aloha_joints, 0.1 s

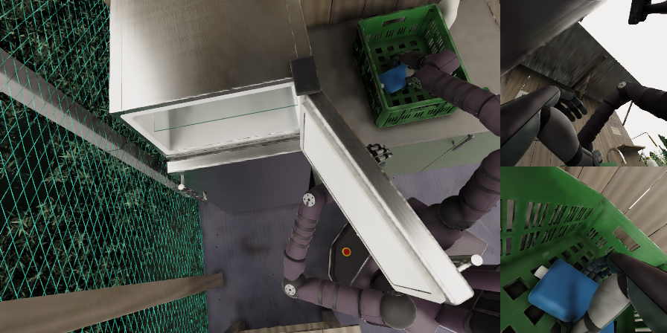R joints -28 4 -61 109 -26 22 13, 485 -576 944, 1 -2 -100, 86 -51 2, 84, tips 16 -7 140, 21 92 141, 4 93 140, -12 94 136, -28 89 121. L joints 37 102 98 116 8 32 -79, 356 -173 1092, -48 -88 2, -13 4 -99, 68, tips 15 0 139, 21 -84 140, 3 -83 140, -13 -84 136, -27 -87 121. Torso joints 403. Camera 391 266 2145, 29 -14 -95, -78 -60 -15
[0.653, 1.784, 1.717, 2.019, 0.143, 0.553, -1.379, 0.60, 0.015, 0.000, 0.139, 0.021, -0.084, 0.140, 0.003, -0.083, 0.140, -0.013, -0.084, 0.136, -0.027, -0.087, 0.121, -0.496, 0.065, -1.059, 1.895, -0.447, 0.383, 0.227, 0.74, 0.016, -0.007, 0.140, 0.021, 0.092, 0.141, 0.004, 0.093, 0.140, -0.012, 0.094, 0.136, -0.028, 0.089, 0.121, 0.403]

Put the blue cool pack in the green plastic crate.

[0.652, 1.783, 1.717, 2.018, 0.143, 0.553, -1.379, 0.60, 0.015, 0.000, 0.139, 0.021, -0.084, 0.141, 0.004, -0.083, 0.140, -0.012, -0.084, 0.136, -0.027, -0.086, 0.121, -0.477, 0.071, -1.044, 1.888, -0.414, 0.398, 0.201, 0.61, 0.017, 0.037, 0.137, 0.021, 0.068, 0.138, 0.005, 0.080, 0.139, -0.013, 0.089, 0.136, -0.028, 0.089, 0.121, 0.403]
